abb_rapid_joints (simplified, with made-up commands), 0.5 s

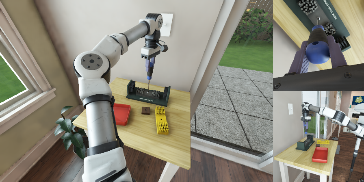R joints -11 118 91 63 64 101 -89, 792 -237 213, 1 0 -100, -57 82 -1, 32. Torso joints 500. Base. Head -14 38. Camera 253 -21 503, 76 -19 -62, -25 -97 0
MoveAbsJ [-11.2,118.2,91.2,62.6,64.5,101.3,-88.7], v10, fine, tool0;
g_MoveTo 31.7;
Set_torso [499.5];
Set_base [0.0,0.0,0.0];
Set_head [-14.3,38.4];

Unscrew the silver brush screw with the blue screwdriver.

MoveAbsJ [-11.5,118.7,91.8,62.9,63.5,100.6,-107.4], v10, fine, tool0;
g_MoveTo 22.3;
Set_base [-0.1,-0.1,0.0];
Set_head [-14.2,38.5];
